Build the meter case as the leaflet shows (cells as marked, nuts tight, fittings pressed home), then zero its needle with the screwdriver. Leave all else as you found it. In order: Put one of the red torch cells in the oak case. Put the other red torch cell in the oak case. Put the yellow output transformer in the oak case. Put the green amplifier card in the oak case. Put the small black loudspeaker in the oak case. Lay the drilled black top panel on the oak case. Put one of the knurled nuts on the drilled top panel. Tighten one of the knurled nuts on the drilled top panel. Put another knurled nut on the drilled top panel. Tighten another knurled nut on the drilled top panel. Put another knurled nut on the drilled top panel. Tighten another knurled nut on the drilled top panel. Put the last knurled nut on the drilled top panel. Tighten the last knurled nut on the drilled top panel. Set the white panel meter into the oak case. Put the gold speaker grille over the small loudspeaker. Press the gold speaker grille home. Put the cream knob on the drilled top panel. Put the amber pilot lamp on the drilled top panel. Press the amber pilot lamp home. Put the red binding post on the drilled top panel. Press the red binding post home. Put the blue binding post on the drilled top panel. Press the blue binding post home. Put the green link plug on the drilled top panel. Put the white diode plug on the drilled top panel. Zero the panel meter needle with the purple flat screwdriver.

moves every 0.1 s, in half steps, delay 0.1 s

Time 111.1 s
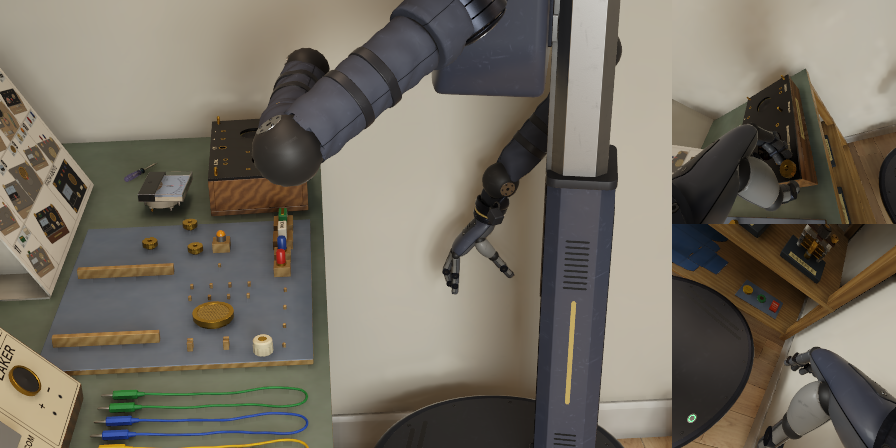C526 R569779758533594496407534513096t515488623i521606624m504606625r487607622l472604602e622660765 L481684698500600500537500407031t515476625i524430626m506431625r490459566l479461559e482637595

L514500501
L524500508
L530500503m500502500
L531502493
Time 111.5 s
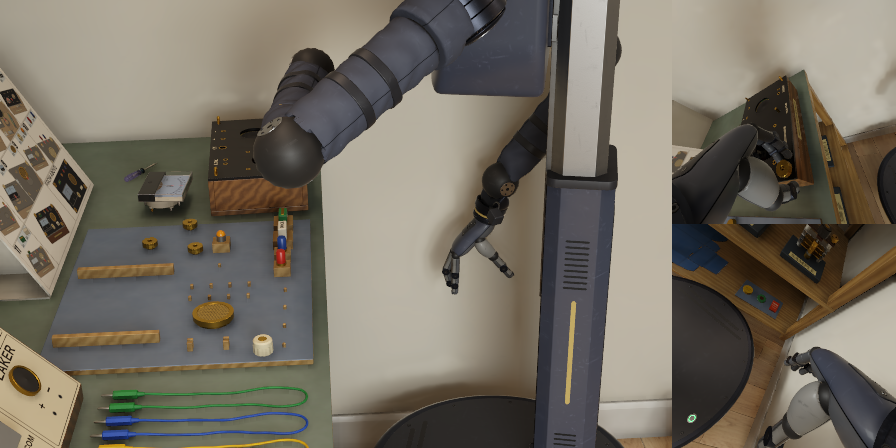C526 R569779758533594496407534513096t515488623i521606624m504606625r487607622l472604602e622660765 L484684698500600500537500407032t515476625i524430626m506429625r490459566l479461559e483638595

L523502480m500503500
L515500471e511486473
L502500468m499505499
L487500472
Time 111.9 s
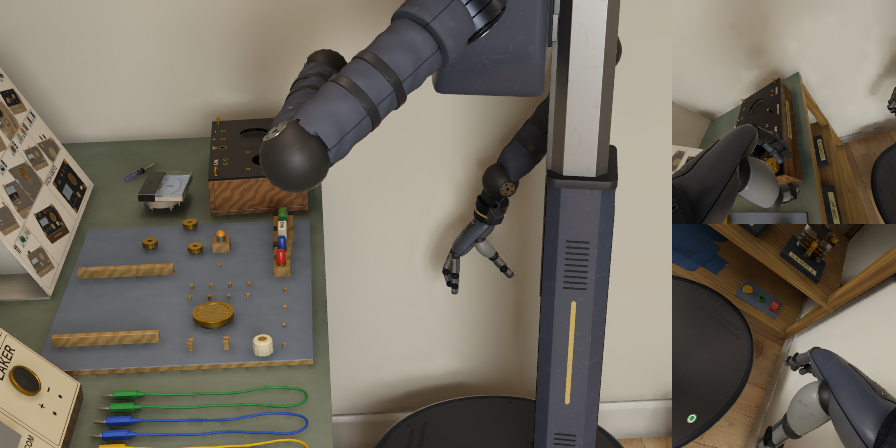C526 R569779758533594496407533513096t515488623i521606624m504606625r487607622l472604602e622660765 L489684695500600500537500407032t515476625i524430626m507428626r490459566l479461559e485638592

L472500478
L462502483m499504499
L458504485m499500500
L460504486m499495501
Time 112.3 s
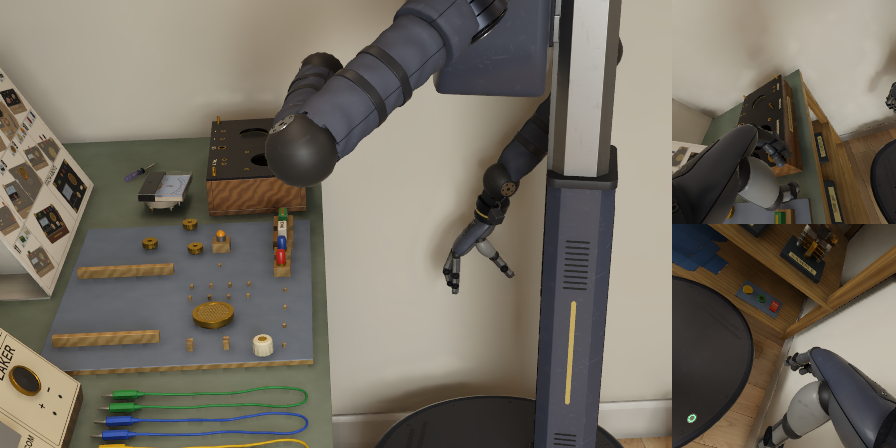C526 R570779758533594496407533513096t515488623i521606624m504606625r487607622l472604602e622660765 L486683691500600500536500407028t515476625i524430626m507437623r490459566l479461559e487634587

L462504496m499493502
L464504507m499494502
L470504519i500493501m500497501
L479502530i500489502m501499500
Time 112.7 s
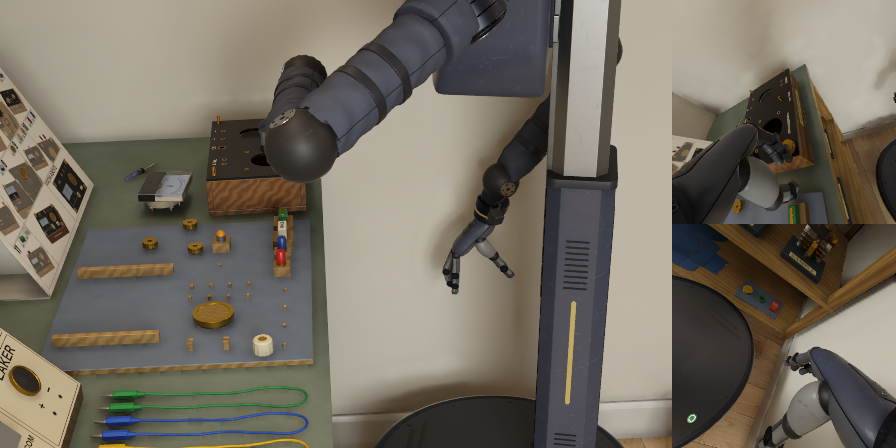C526 R569779758533594496407533513096t515488623i521606624m504606625r487607622l472604602e622661765 L479684689500600500537500407026t515476625i523440623m505430625r490459566l479461559e486632587

L495502536i501485503
L512502537i502482504
L528502529i503482503
L535500517
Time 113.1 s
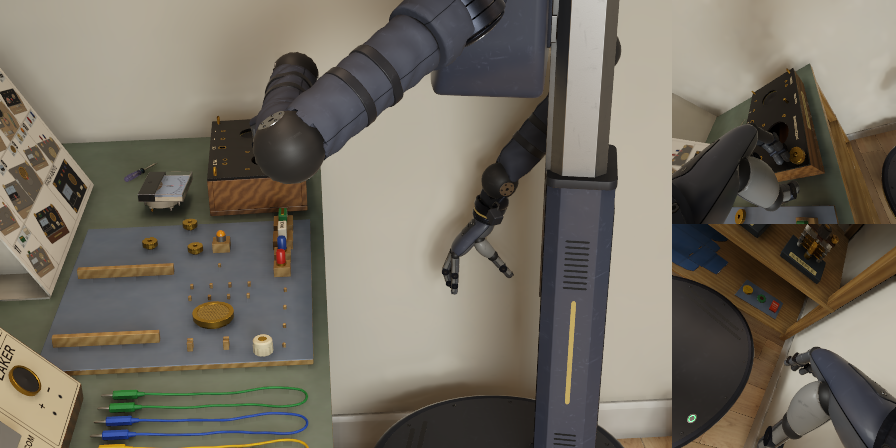C526 R569779758533594496407534513096t515488623i521606624m504606625r487607622l472604602e622661765 L478684696500600500537500407033t515476625i523426626m506430625r490459566l479461559e483635593

L531498512i500502500
L529500512i499507499
L528500504i499508499
L529500492m500503500
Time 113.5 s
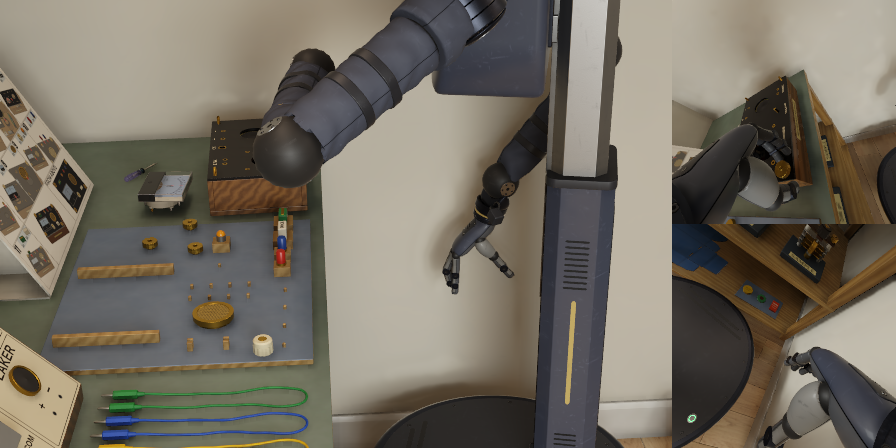C526 R569779758533594496407534513096t515488623i521606624m504606625r487607622l472604602e622660765 L484684698500600500537500407034t515476625i524425626m506428626r490459566l479461559e483638595

L523500480m500503500
L515500474
L501500470m500503499
L488502473m499502499
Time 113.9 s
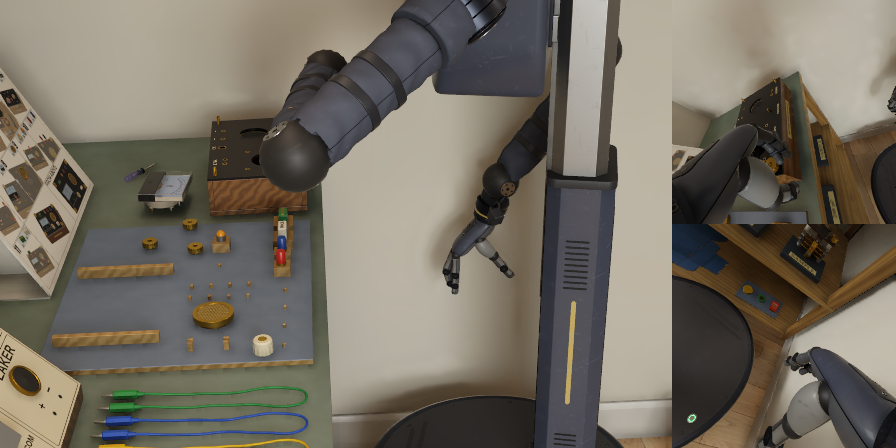C526 R569779758533594496407533513096t515488623i521606624m504606625r487607622l472604602e622660765 L489684694500600500537500407031t515476625i523430625m507430626r490459566l479461559e486637591

L475502480
L464502485
L458502485e498476486
L460504486m499494502
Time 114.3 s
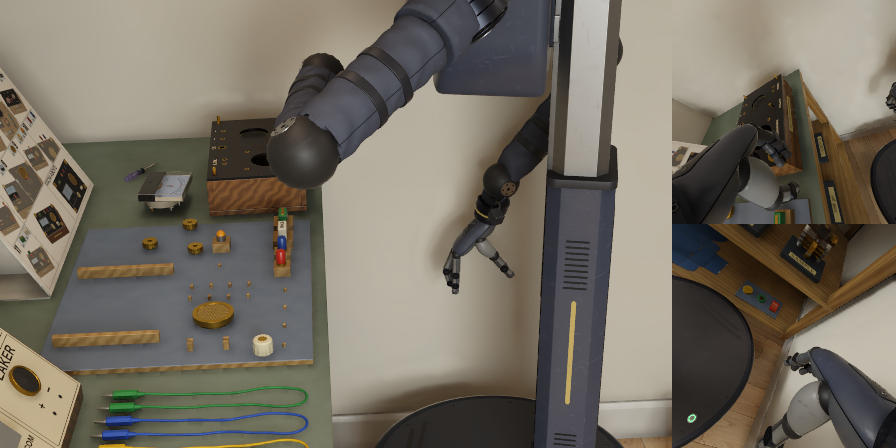C526 R570779758533594496407533513096t515488623i521606624m504606625r487607622l472604602e622660765 L486684691500600500536500407028t515476625i523430625m507437623r490459566l479461559e487635587

L464506497m499493503
L464504507m499495502
L471502521i500493502m500498501
L479502530i501490503m501500500
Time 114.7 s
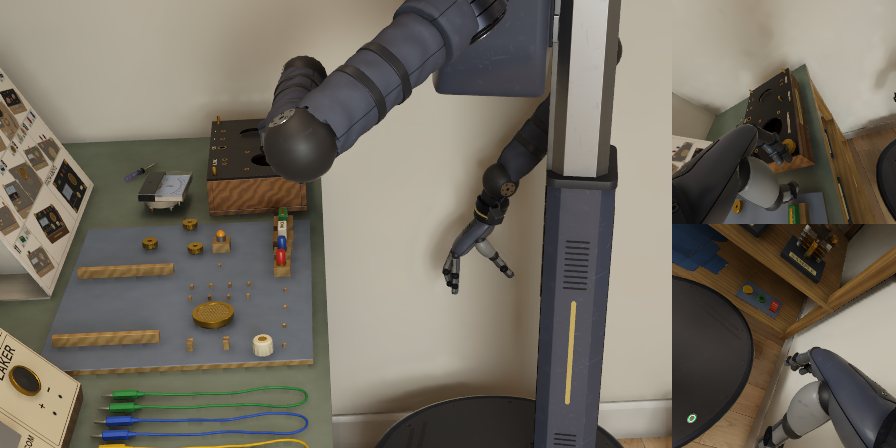C526 R569779758533594496407533513096t515488623i521606624m504606625r487607622l472604602e622660765 L479684689500600500537500407027t515476625i523438623m505429626r490459566l479461559e486632587

L496502535i502487503
L512502537i502484503
L526502535i502487502
L529500528i502494500
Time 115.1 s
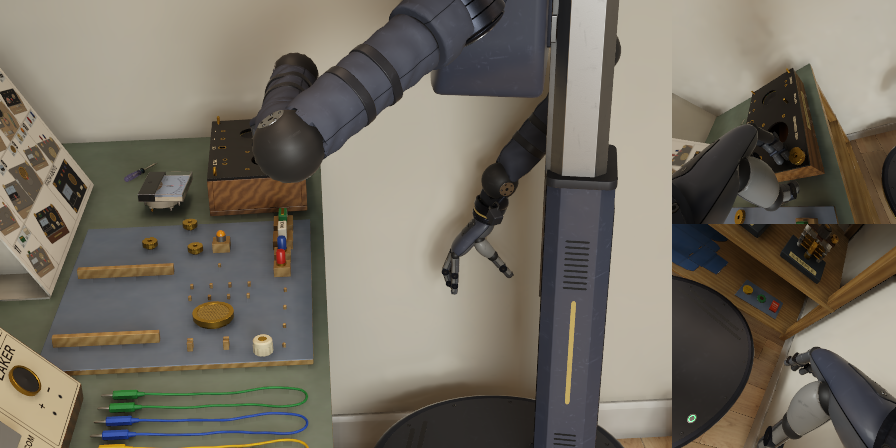C526 R569779758533594496407534513096t515488623i521606624m504606625r487607622l472604602e622661765 L477684695500600500537500407032t515476625i523428626m506430626r490459566l479461559e483634592

L517500514
Li500502500
Li499506500
Li499507499
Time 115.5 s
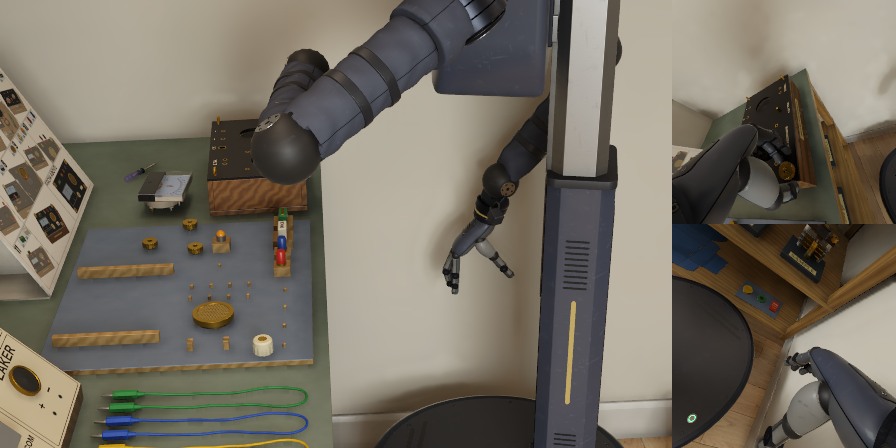C526 R569779758533594496407534513096t515488623i521606624m504606625r487607622l472604602e622660765 L481684699500600500537500407035t515476625i525423626m506430626r490459566l479461559e482637596

L500500500i499507499
L498500499
L496500499i500501500
L497500500
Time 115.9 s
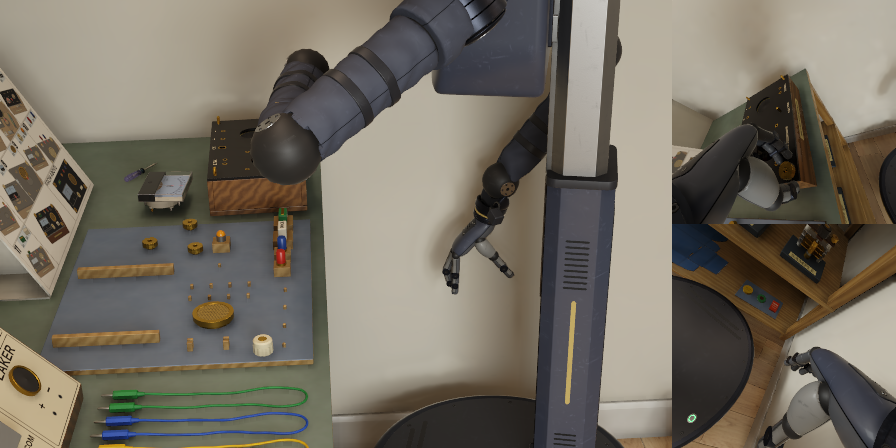C526 R569779758533594496407534513096t515488623i521606624m504606625r487607622l472604602e622660765 L481684698500600500537500407031t515476625i524431625m506430626r490459566l479461559e482636595

Li500499500
hold
hold
Lt500491500i500509500m500509500
Lt500487500i500512500m500513500
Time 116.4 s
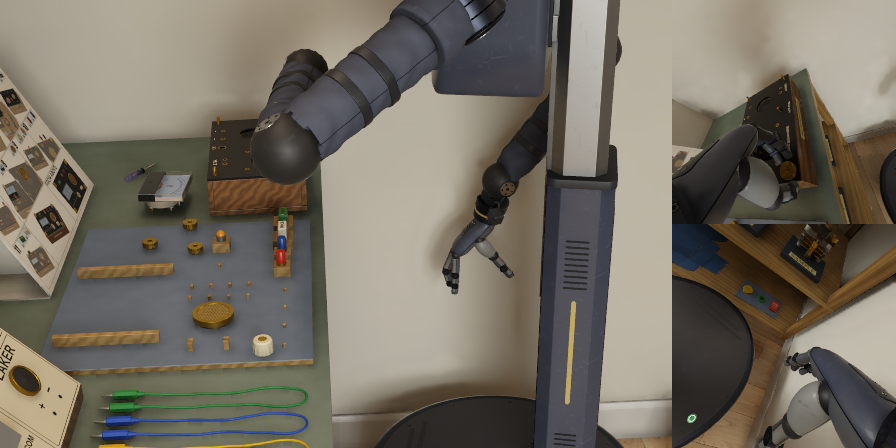C526 R569779758533594496407534513096t515488623i521606624m504606625r487607622l472604602e622660765 L480684699500600500537500407028t515475625i524432626m506431626r490459566l479461559e482636595

Lt500490500i500510500m500510500
Lt500494498i499502499m500503498r500500499
Lt501486495i499504498m500505496r500500497l500500498
Lt502479491i498507496m499509494l501500497
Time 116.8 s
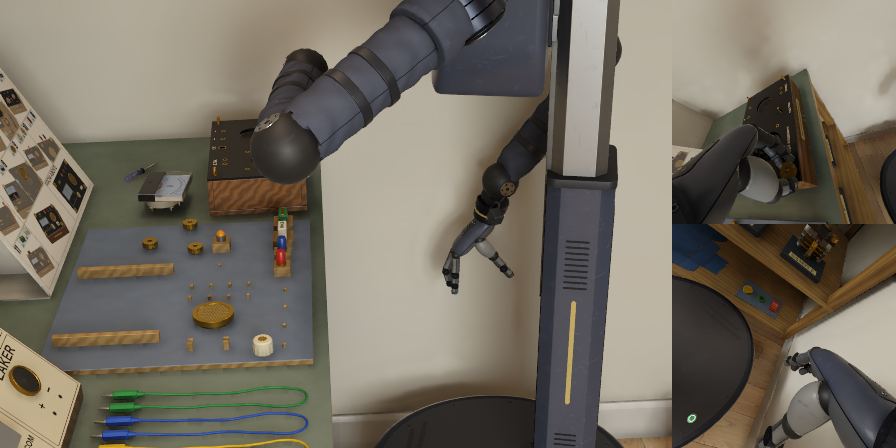C526 R569779758533594496407534513096t515488623i521606624m504606625r487607622l472604602e622660765 L481684699500600500537500407018t515469625i524437626m506436626r490459565l479461559e482636595

L500500500500520500500t502481493r500500497
L500500500500554500500t502480493i498510497m499511496r500500497l501499497
L499500502500576500500t501481494m500511496
L497498500501582498500t500483495i499509498m500510497r500500497l500500498
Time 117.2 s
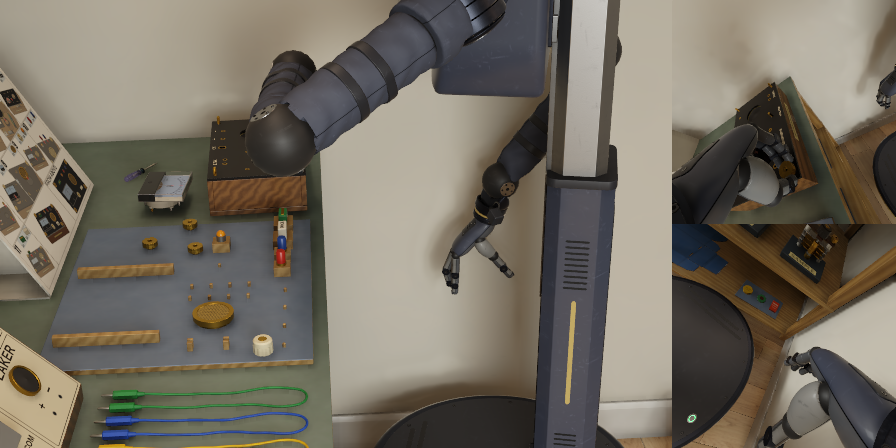C526 R569779758533594496407534513096t515488623i521606624m504606625r487607622l472604602e622660765 L481685698500600500512500401016t516468624i523438625m505437625r490460562l479460556e480633595

L497500500501584498500t500480493i499510497m500510496r500500497l500500498
L499500502500586500500l500500498
L500500500500586500500r500499497l500499498
L499500502500586500500t499480493l500499498
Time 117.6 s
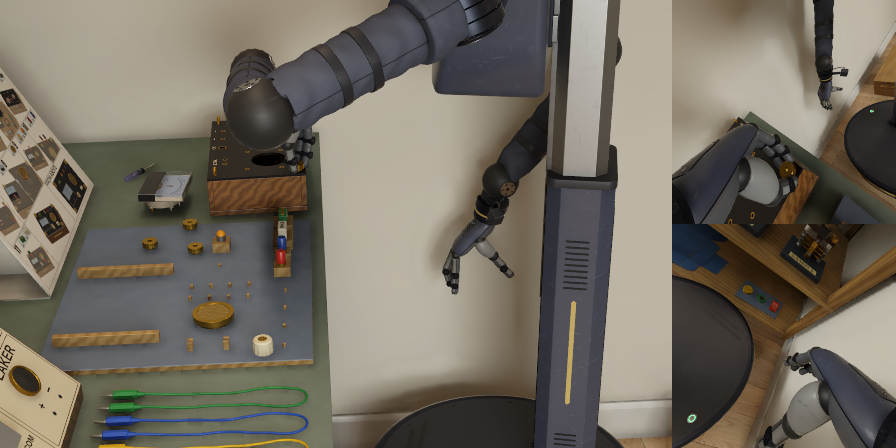C526 R569779758533594496407533513096t515488623i521606624m504606625r487607622l472604602e622660765 L480685698500600500452500412016t516468624i524438625m505437625r490460559l479460553e474626600

L499498502500568500500
L500498500500534500500t499482494i499509497m501509496r500499499l500499499
Lt499480493m500510496l500499499
Lm500510496r500499499
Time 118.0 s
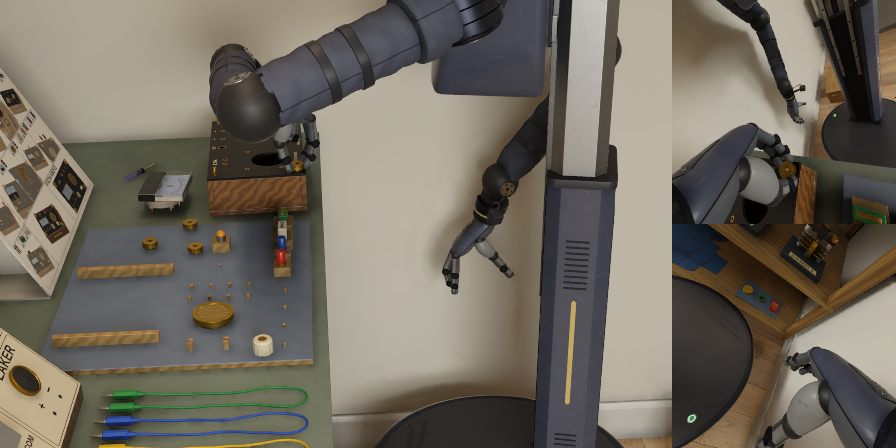C526 R569779758533594496407534513096t515488623i521606624m504606625r487607622l472604602e622660765 L480684698500600500422500437016t516468624i524438625m506437625r490458557l478459551e470626609

Lt498486496i499506498m500507497r499499499
L502500501500512500500t499480493i498509497m500511496
L502500501500532500500t500478492i498511496m500512495
L499498502500536500500r500499500
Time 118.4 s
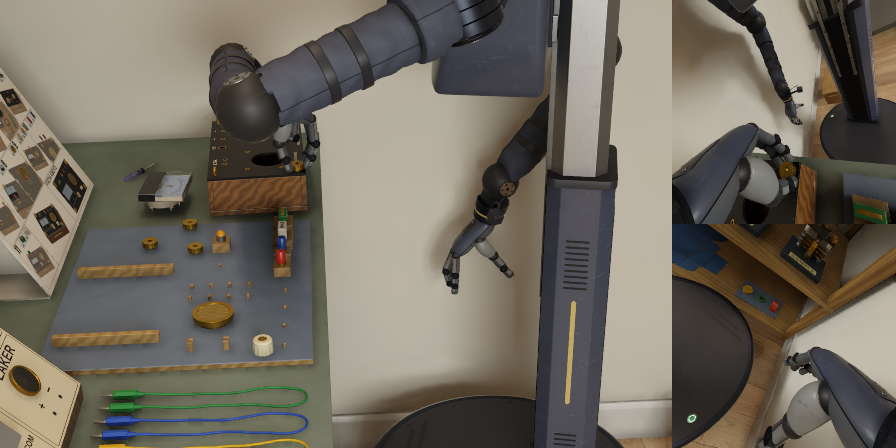C526 R569779758533594496407534513096t515488623i521606624m504606625r487607622l472604602e622660765 L480685698500600500416500446016t516469624i524439625m506437626r489458556l478458551e469627611

Lt501474490i498512496m499513494
Lt500471488i497513495m499514493
Lt501468486i497515495m499516493
hold
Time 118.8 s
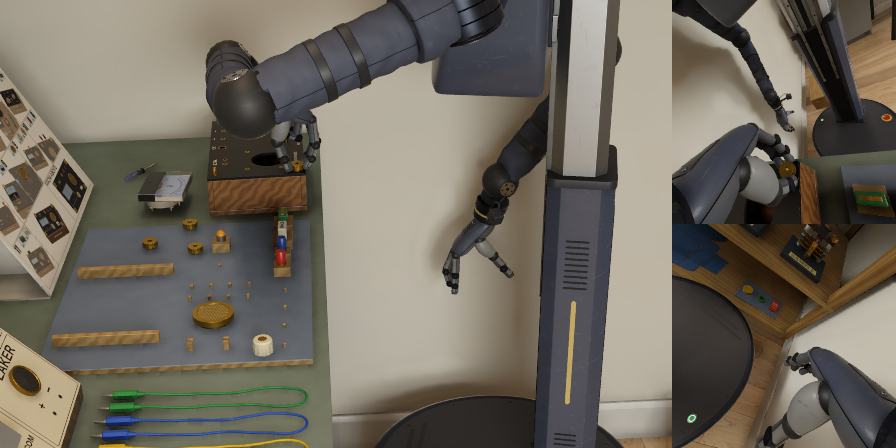C526 R569779758533594496407534513096t515488623i521606624m504606625r487607622l472604602e622660765 L480685698500600500412500453015t516468624i524439625m506437625r490457556l478458551e469627613

L502500501500512500500t500476491i498511496m500512495r500500499
L502500501500532500500t499478492i498510496e488492531
L500498503498536499500t500474490i498512496m500513494
Lt500471488i498513495m500514493
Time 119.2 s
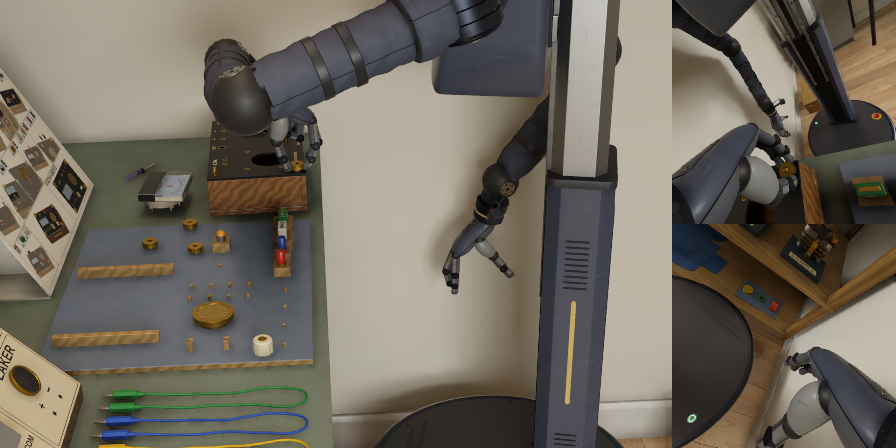C526 R569779758533594496407534513096t515488623i521606624m504606625r487607622l472604602e622660765 L480684698500600500406500466015t516468624i524439625m506437625r490457556l478458551e468626616

L500500500500506500500t501468486i497515495m499516493
hold
hold
L500500503500520500500t500476491i498510496m500512495
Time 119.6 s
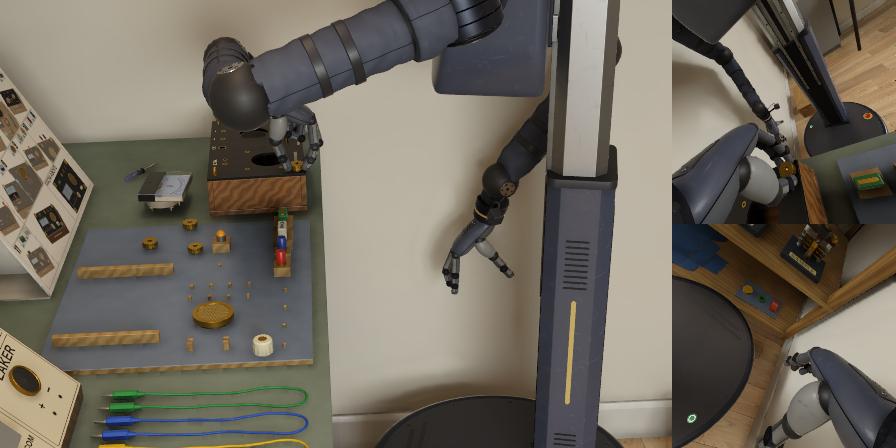C526 R569779758533594496407534513096t515488623i521606624m504606625r487607622l472604602e622660765 L480685698500600500404500471015t515468624i524439625m505437625r490457555l478458551e467626619

L500500503500538500500t499478492
L500500503500530500500t499476491i498511496
Lt499473489i498513495m500513494
Lt499470487i498515494m499514493
